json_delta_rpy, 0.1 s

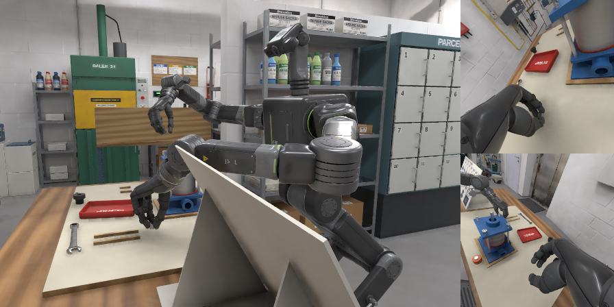R 438 -252 232, -17 30 -94, 87 50 0, 19, tips 15 30 124, 24 64 126, 6 63 125, -10 41 66, -21 39 59. L 552 189 45, 5 -5 -100, -66 74 -7, 3, tips 15 -37 124, 24 -55 126, 6 -56 125, -10 -41 57, -21 -41 52. Base. Camera 647 971 343, -35 -92 -16, -93 36 1

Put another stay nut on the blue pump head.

{"right": {"grip": 0.19}, "left": {"position": {"x": -1.8, "y": -4.8, "z": 15.3}, "grip": 0.00}}
